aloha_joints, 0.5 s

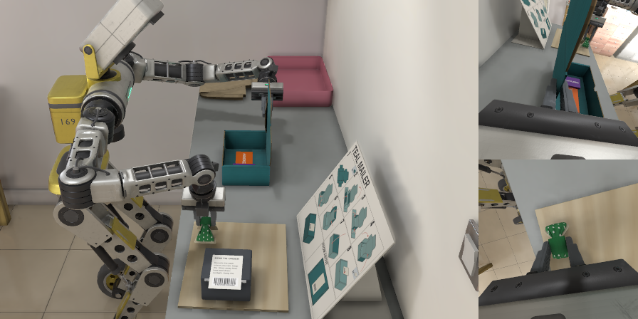R joints 79 92 -79 109 -76 83 -68, 348 -401 81, 3 26 -97, 99 -11 0, 30. L joints 68 28 -50 60 119 -81 109, 559 73 164, -8 -90 -42, -100 9 0, 9. Torso joints 330. Base. Camera 380 -1558 1001, 4 85 -53, 100 -5 0
[1.185, 0.486, -0.869, 1.047, 2.084, -1.421, 1.908, 0.08, 1.374, 1.602, -1.384, 1.899, -1.324, 1.456, -1.183, 0.28, 0.330, 0.000, 0.000, 0.000]

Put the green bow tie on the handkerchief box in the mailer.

[1.186, 0.485, -0.869, 1.044, 2.084, -1.422, 1.907, 0.09, 1.415, 1.539, -1.316, 1.916, -1.309, 1.540, -1.080, 0.27, 0.330, 0.000, 0.000, 0.000]
